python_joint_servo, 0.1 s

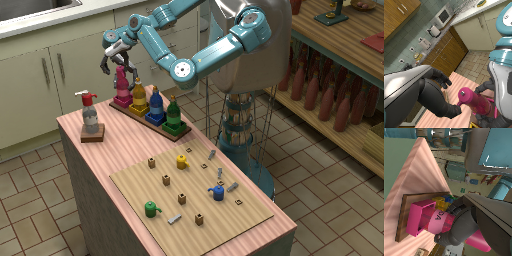R joints 55 9 -45 50 101 -81 -154, 520 22 971, 36 74 -57, -90 43 0, 47, tips 15 11 125, 21 74 125, 4 73 125. L joints 67 15 -59 95 29 -96 60, 544 50 1076, 0 0 -100, -100 -2 0, 54, tips 14 -12 125, 24 -80 125, 7 -80 125. Torso joints 397. Base. Camera 602 1689 2098, -17 -75 -63, -98 22 0
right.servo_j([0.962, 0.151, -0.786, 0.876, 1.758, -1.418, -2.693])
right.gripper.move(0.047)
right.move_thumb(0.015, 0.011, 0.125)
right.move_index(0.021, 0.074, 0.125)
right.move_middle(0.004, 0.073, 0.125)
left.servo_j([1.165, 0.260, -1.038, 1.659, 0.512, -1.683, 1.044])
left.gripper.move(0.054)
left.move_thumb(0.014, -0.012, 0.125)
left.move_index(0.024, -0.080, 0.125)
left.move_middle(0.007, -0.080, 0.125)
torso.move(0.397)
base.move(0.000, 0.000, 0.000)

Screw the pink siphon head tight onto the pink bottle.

right.servo_j([0.963, 0.150, -0.786, 0.873, 1.757, -1.418, -2.696])
right.gripper.move(0.032)
right.move_thumb(0.017, 0.039, 0.120)
right.move_index(0.020, 0.055, 0.121)
right.move_middle(0.004, 0.062, 0.122)
left.servo_j([1.181, 0.222, -1.040, 1.668, 0.510, -1.728, 1.065])
left.gripper.move(0.045)
left.move_thumb(0.015, -0.020, 0.124)
left.move_index(0.024, -0.076, 0.125)
left.move_middle(0.006, -0.077, 0.125)
